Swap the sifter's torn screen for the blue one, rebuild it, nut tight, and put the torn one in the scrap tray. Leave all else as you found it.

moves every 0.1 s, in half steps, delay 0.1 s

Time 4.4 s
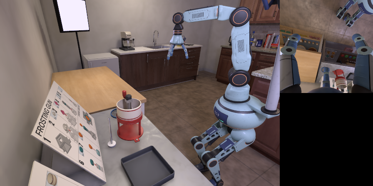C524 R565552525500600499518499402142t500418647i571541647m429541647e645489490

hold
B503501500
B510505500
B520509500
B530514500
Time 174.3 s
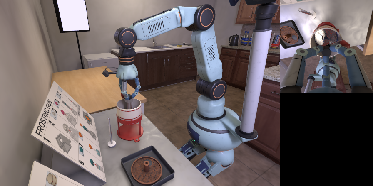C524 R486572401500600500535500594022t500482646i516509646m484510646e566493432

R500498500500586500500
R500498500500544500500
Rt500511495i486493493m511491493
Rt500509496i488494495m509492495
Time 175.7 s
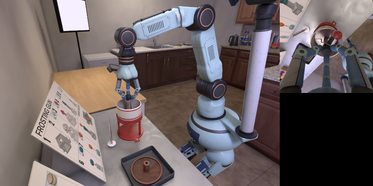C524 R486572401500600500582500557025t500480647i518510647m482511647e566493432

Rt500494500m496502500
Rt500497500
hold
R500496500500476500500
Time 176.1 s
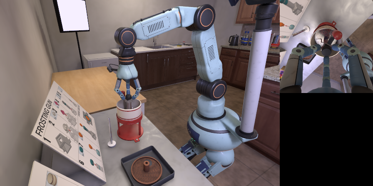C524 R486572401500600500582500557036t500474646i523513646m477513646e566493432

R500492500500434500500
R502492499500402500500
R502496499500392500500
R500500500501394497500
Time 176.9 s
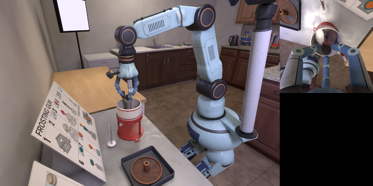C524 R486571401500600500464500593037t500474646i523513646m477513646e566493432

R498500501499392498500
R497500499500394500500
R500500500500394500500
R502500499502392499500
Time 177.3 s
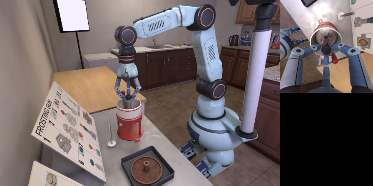C524 R486571401500600500408500539037t500474646i523513646m477513646e566493432

R500500500501392497500
R500500500501392497500
R500500500500392500500
R500500500500392500500
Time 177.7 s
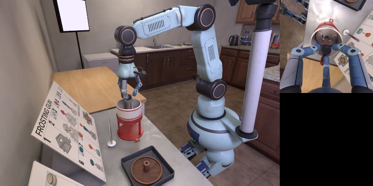C524 R486571401500600500405500470037t500474646i523513646m477513646e566493432

R500500500499394498500
R500504500501394497500
R500508500502392499500
R500508500500416500500
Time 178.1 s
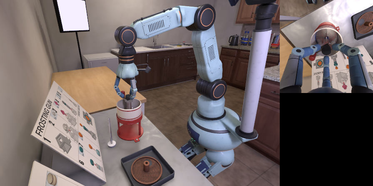C524 R486571401500600500456500410037t500474646i523513646m477513646e566493432

R500504500500458500500
hold
hold
hold
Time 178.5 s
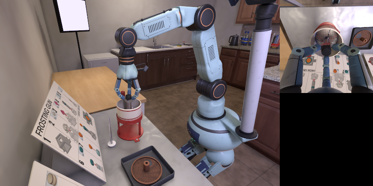C524 R486572401500600500493500400037t500474646i523513646m477513646e566493432

hold
Rt500504500i496498500m504498500
hold
Rt500504500i496498500m504498500
Rt500504500i496498500m504498500
Rt500504500i496498500m504498500
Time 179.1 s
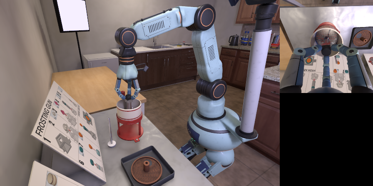C524 R486572401500600500493500400029t500478646i520511646m481511646e566493432

Rt500504500i496498500m504498500
Rt500499500i498499500m499500500
Rt500505498i494496497m506496497
Rt500511495i487493493m513492493
hold
R500498500500520500500t500510496
R500498500500556500500t500509496i489493494
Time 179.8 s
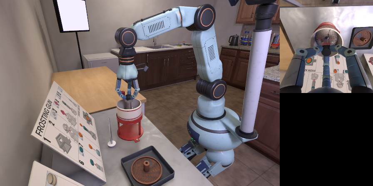C524 R486572401500600500493500400022t500481646i516509646m483510646e566493432

R500498500498584501500
R500498500498592501500t500510496i488493494
R500498500501592502500t500511495i486493493m514491493
R500498500501592502500t500513494i484492491m515490491
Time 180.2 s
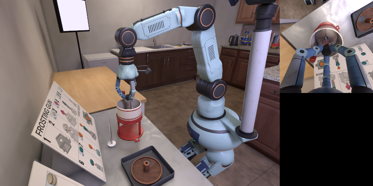C524 R486572401500600500443500418022t500481646i517509646m484510646e566493432

R500498500498592501500i483492491m516489491
R500498500498592501500
R500498500500592500500
R500498500501592502500
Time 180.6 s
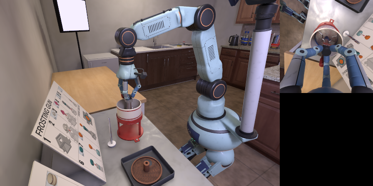C524 R486572401500600500404500473022t500481646i517509646m484510646e566493432

R500498500501586502500
R500498500498578501500
R500498500498574501500
R500498500501570502500i481494491m513487491
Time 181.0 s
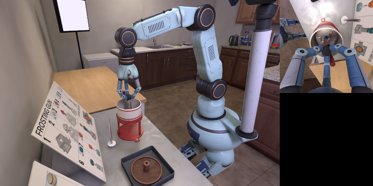C524 R486572401500600500406500535022t500481646i518507646m485511646e566493432

R499498498501570502500
R499498498500572500500i479498490m511483491
R500498500500556500500i479500491m510481491
R500498500500528500500i478502491m509479491
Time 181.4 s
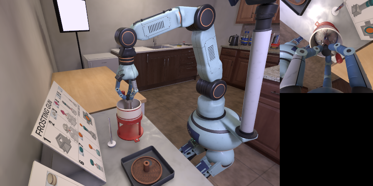C524 R486572401500600500432500573022t500481646i518504646m487514646e566493432

hold
Ri478503491m508478491
hold
R502498499501518502500t501514493i478504491m508477490
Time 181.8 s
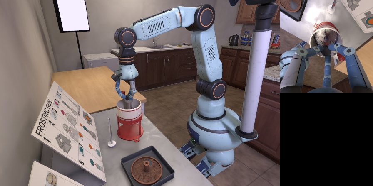C524 R486572401500600500446500584022t500481646i518505646m487513646e566493432

R502498499501548502500
R500498500498552501500
R500498500498528501500
R503498501500510500500
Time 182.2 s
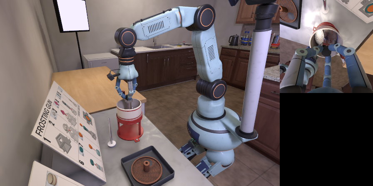C524 R486572400500600500470500595021t500481646i517504645m486514646e566493432

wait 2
Rt500507497i490501496m506489495
Rt500499500i500500501m500499500
Rt500498500i502501500m498501500
Rt500496500i503503500m495501500
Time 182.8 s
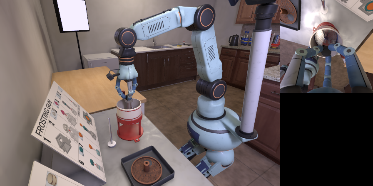C524 R486572400500600500471500596022t500481646i518504645m487515646e566493432

Rt500490500i507508500m489502500
Rt500490500i508509500m489501500
Rt500494500i506509500m492500500
Ri502505500
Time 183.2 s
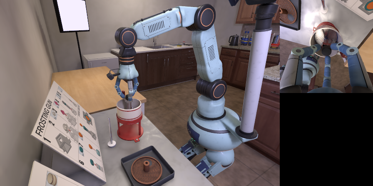C524 R487572401500600500472500596039t500472646i525510646m478517646e566493432

R500490500m498499500
R500472500
R500454500
R500438500
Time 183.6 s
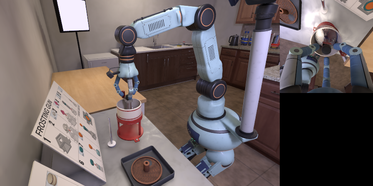C524 R486569401500600500472500596045t500470646i527515646m474516646e567493432

R508426503
R521414511
R543418522
R564436533
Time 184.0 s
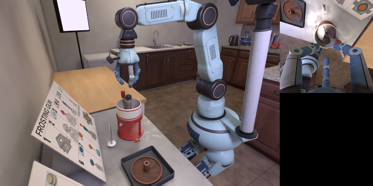C524 R488554402500600500472500596045t500470646i527515646m474516646e570492433

R567456534
R554476528
R533490517
R514496507
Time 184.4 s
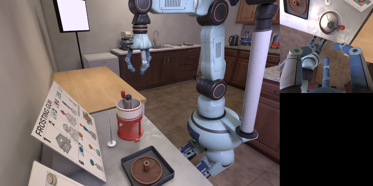C524 R500544408499600500472500596045t500470646i527515646m474516646e583488439

hold
hold
hold
hold
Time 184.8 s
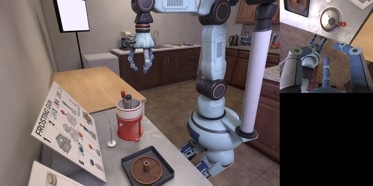C524 R503543409500600500472500596045t500470646i527515646m474516646e585488439

R500502500
hold
hold
hold
hold
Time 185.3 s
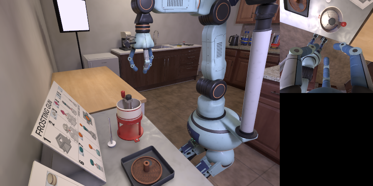C524 R503543409500600500472500596045t500470646i527515646m474516646e585488439

hold
hold
hold
hold
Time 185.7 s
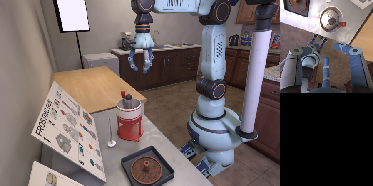C524 R503543409500600500472500596045t500470646i527515646m474516646e585488439

hold
hold
hold
hold
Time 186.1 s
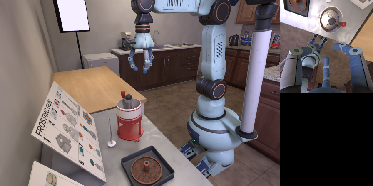C524 R503543409500600500472500596045t500470646i527515646m474516646e585488439

done
